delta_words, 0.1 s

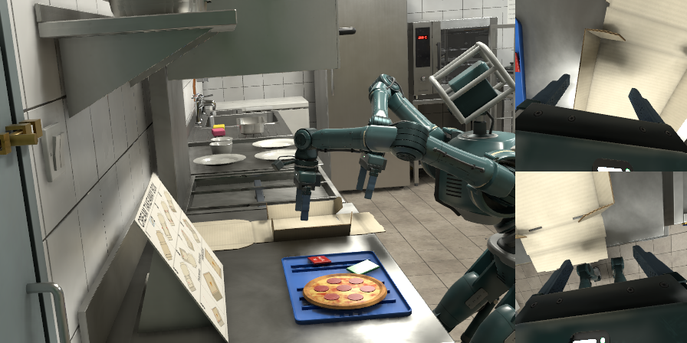R 302 498 1905, -27 96 -2, -6 1 100, 110. L 92 498 1715, -14 99 -5, -7 4 100, 108. Base. Camera 575, -1 21 98, 100 7 0

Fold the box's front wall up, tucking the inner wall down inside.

R right 32 down 18 away 7 tipleft 2 L left 1 down 1 away 5 tipaway 0 B500500500
